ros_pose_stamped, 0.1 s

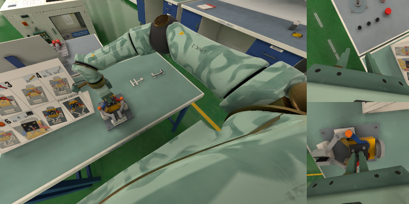R 509 2 84, 0 -2 -100, 99 13 0, 9. L 279 596 231, 29 36 -89, 79 -61 1, 44. Base. Camera 121 -37 528, 47 -29 -83, -52 -85 0
right_pose: {position: {x: 0.5089, y: 0.0016, z: 0.0844}, orientation: {x: 0.658, y: 0.753, z: -0.006, w: 0.005}}
right_gripper: {position: 0.0086}
left_pose: {position: {x: 0.2791, y: 0.5965, z: 0.2306}, orientation: {x: -0.872, y: -0.429, z: -0.213, w: 0.100}}
left_gripper: {position: 0.0440}
base: {forward: 0.0000, left: 0.0000, turn_left: 0.000}

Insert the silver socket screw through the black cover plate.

right_pose: {position: {x: 0.5086, y: 0.0008, z: 0.0808}, orientation: {x: 0.658, y: 0.753, z: -0.006, w: 0.005}}
right_gripper: {position: 0.0000}
left_pose: {position: {x: 0.2791, y: 0.5965, z: 0.2305}, orientation: {x: -0.872, y: -0.429, z: -0.213, w: 0.100}}
base: {forward: -0.0001, left: 0.0000, turn_left: 0.000}
